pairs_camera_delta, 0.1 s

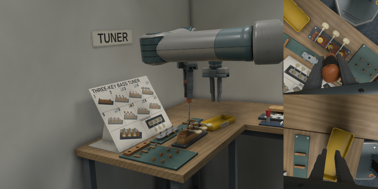R 388 25 1606, 7 98 18, 80 5 -59, 22. L 206 4 1354, 5 98 18, 15 17 -97, 33. Base. Camera 475, -6 -98 -19

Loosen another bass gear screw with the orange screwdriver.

R: position x=+0 y=+0 z=+0 | L: position x=+0 y=+0 z=+0 rotation rx=+2.4 ry=+36.5 rz=+6.8 grip=-10 | base forward=+0 left=+0 turn_left=+0.0
